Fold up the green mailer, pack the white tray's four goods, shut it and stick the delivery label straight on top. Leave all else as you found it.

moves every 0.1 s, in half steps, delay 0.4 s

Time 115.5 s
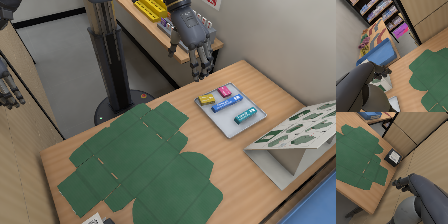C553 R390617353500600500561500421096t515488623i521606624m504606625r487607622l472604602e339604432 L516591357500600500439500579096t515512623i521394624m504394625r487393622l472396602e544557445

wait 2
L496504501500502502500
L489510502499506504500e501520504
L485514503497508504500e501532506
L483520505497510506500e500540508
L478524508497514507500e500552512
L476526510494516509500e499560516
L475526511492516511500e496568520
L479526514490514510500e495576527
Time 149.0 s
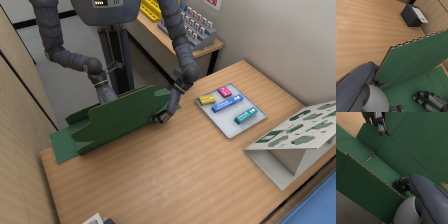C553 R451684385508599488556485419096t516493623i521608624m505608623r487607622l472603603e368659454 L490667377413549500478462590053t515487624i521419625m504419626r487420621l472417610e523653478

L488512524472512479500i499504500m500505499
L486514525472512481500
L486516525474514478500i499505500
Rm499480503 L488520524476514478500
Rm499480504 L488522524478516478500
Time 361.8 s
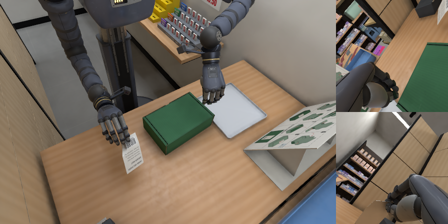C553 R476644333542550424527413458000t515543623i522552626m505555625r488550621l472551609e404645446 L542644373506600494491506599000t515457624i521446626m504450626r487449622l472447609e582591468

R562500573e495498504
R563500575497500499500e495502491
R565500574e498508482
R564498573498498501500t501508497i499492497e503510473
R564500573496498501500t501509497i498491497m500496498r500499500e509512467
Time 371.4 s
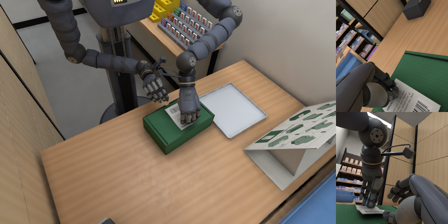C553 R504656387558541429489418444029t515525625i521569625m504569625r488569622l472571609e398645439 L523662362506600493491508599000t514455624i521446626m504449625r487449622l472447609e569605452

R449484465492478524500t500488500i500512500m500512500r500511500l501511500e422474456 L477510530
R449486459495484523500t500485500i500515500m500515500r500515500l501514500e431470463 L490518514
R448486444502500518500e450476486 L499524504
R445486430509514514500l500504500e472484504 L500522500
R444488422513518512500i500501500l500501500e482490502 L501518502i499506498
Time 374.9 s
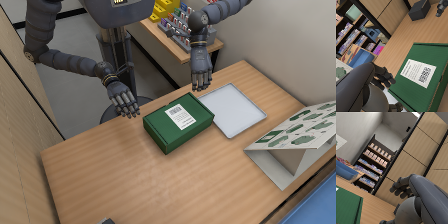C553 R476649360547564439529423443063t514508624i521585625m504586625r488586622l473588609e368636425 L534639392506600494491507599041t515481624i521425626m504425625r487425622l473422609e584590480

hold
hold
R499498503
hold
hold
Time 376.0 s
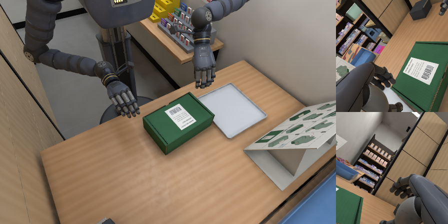C553 R476649360547564439529423443063t514508624i521585625m504586625r488586622l473588609e368636426 L535638393506600494491506599041t515481624i521425626m504425625r487425622l473422609e584589481

L478566433486490503500e467550455
L484562455486490503500
L491556474488492502500
L497550491492494501500
L499540498
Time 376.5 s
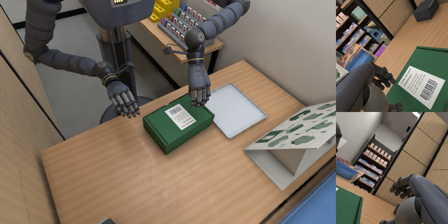C553 R476649360547564439529423443063t514508624i521585625m504586625r488586622l473588609e368636426 L530653375504599486484515598041t515481624i521425626m504425625r487425622l473422609e577602467

L500532500
L503536501
Lt503501501
L506534498t504503502
L506534498t505504502
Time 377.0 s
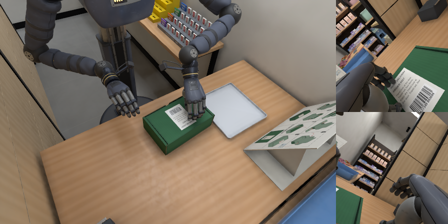C553 R476648361547563439529423443063t514508624i521585625m504586625r488586622l473588609e368636426 L528662371504598480480521596040t513480623i521425626m504425625r487425622l473422609e572609467

hold
Lt506504502
Lt506505502
L506526498t507505502
L504512499t507505502
L504492501500500500500t507515502i500491500m500491500r500491500l500492500
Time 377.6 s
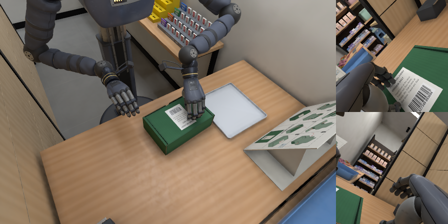C553 R476648361547563439529423443063t514508624i521585625m504586625r488586622l473588609e368636426 L528662371504598481480520596039t513479623i521425626m504425625r487425622l473422609e572609466

L502474506502504499500t506519501i500489500m500490500r500489500l500490500e515476499
L504454518505506496500t502514500e522464503
L510444535508508497500t497502499e527456516
L516442550510508499500t495496499
L519442559510508499500t496495499
L521442565510508499500
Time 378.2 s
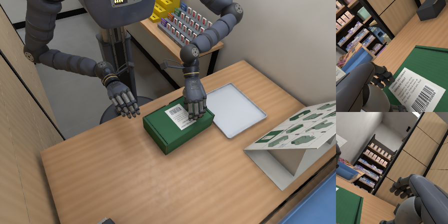C553 R476649360547564439529423443063t514508624i521585625m504586625r488586622l473588609e368636426 L529658372504598483482517597063t520495626i521416626m504416625r487416622l473413609e575605466

L521444569510508499500
L515458554508506497500
L508480527
hold
hold
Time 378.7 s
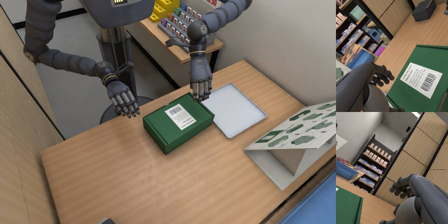C553 R476649360547564439529423443063t514508624i521585625m504586625r488586622l473588609e368636426 L533644386505599491488510599062t515492624i521414626m504415625r487414622l473412609e582594475

hold
hold
L489526464505496502500
L478550427510492505500
L475562418513490506500e470536405
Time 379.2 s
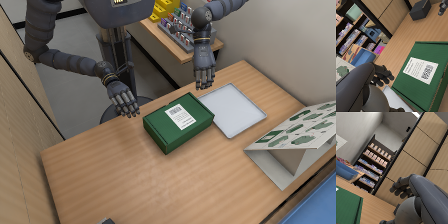C553 R476649360547564439529423443063t514508624i521585625m504586625r488586622l473588609e368636426 L535638393506600494491507599062t515492624i521414626m504415625r487414622l473412609e584589481

L477564425513490508500e468528418
L483558447513488508500
L489552470511488507500
L496546489
L499540496
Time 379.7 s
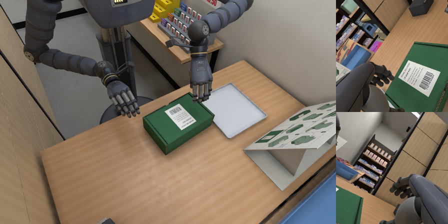C553 R476649360547564439529423443063t514508624i521585625m504586625r488586622l473588609e368636426 L531649379502600502485498599062t515492624i521414626m504415625r487414622l473412609e578596462

L500532500500500500500
L500522500
L501518504i500499500m500498500
L501518504
Lm500497501
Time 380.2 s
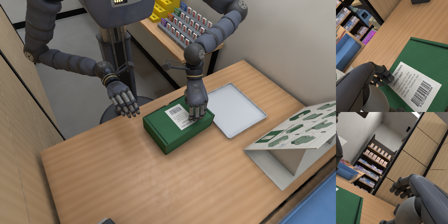C553 R476649360547564439529423443063t514508624i521585625m504586625r488586622l473588609e368636426 L529662373498600509479491597061t515492624i521415625m504416625r487414622l473412609e574602457

Li501498500
Lm500496501
Li501497500
Li501497501m500495501
hold
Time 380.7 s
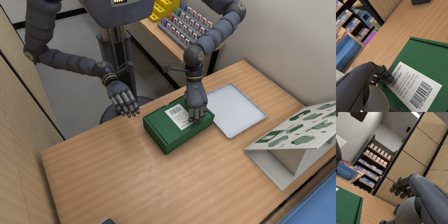C553 R476649360547563439529423443063t514508624i521585625m504586625r488586622l473588609e368636426 L529662373498600506479493598060t515492624i521416625m504417625r487414622l473412609e573603458

L501514504i501496501
L501498504m500495501
L501478504
L503456509499504496500i500499500
L506442523492510494500i499502500m500502500
L513436548487512494500m500503500e533464552
L520432567487512492500e536460572
L524434579487510494500e534458590
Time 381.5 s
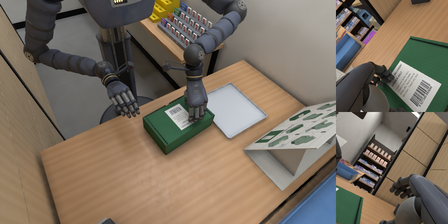C553 R476649360547564439529423443063t514508624i521585625m504586625r488586622l473588609e368636426 L529660373498600508479492597065t515492624i522412626m504411626r487414622l473412609e574602458

L524442579490508495500e529456592
L515464548495506498500
L504488516
hold
hold
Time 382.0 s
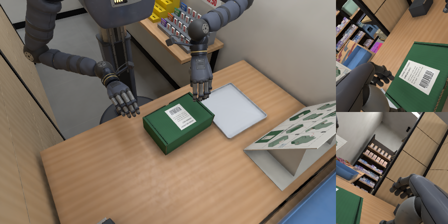C553 R476649360547564439529423443063t514508624i521585625m504586625r488586622l473588609e368636426 L534641389505600495489505599063t515492624i521414626m504414626r487414622l473412609e584590479

hold
hold
L500500500
hold
hold
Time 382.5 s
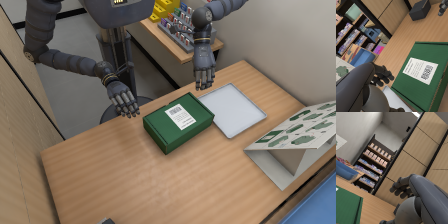C553 R476649360547564439529423443063t514508624i521585625m504586625r488586622l473588609e368636426 L535638393505600494491506599062t515492624i521414626m504414626r487414622l473412609e584588481

hold
hold
hold
hold
hold
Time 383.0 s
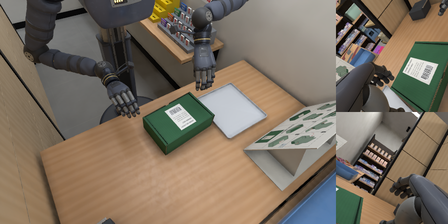C553 R476649360547564439529423443063t514508624i521585625m504586625r488586622l473588609e368636426 L535638393505600494491506599062t515492624i521414626m504414626r487414622l473412609e584588481

hold
hold
hold
hold
hold
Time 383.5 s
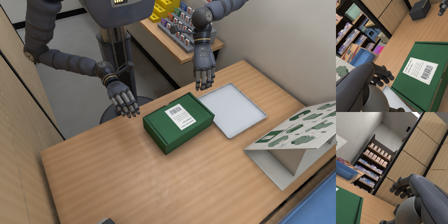C553 R476649360547564439529423443063t514508624i521585625m504586625r488586622l473588609e368636426 L535638393505600494491506599062t515492624i521414626m504414626r487414622l473412609e584588481

hold
hold
hold
hold
hold
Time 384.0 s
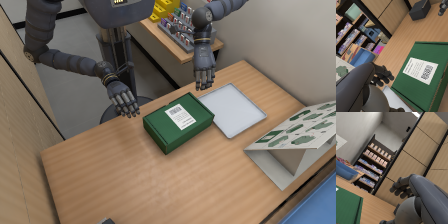C553 R476649360547564439529423443063t514508624i521585625m504586625r488586622l473588609e368636426 L535638393505600494491506599062t515492624i521414626m504414626r487414622l473412609e584588481

done
